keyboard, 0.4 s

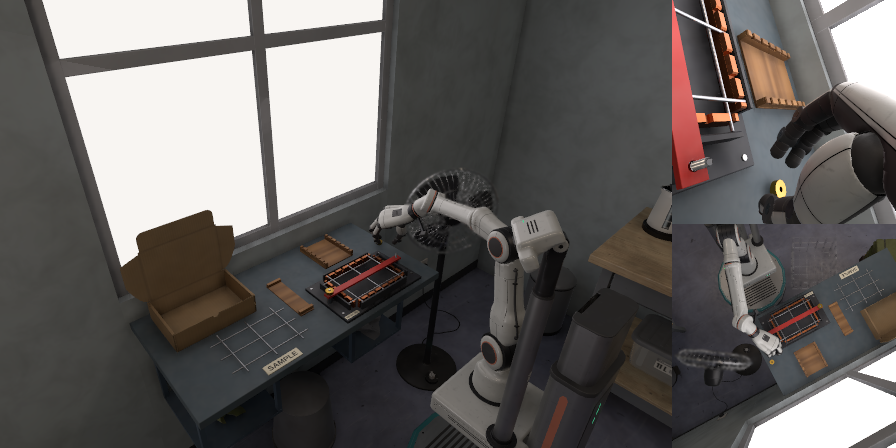R 210 1027 1602, -5 92 40, -98 -12 13, 44, tips 21 34 176, 33 99 178, 9 99 178, -14 57 93, -31 55 84. Base. Camera 1101, 0 51 86, 100 0 0

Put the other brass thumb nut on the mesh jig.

> a18 f18 w44 i11 e1 j2
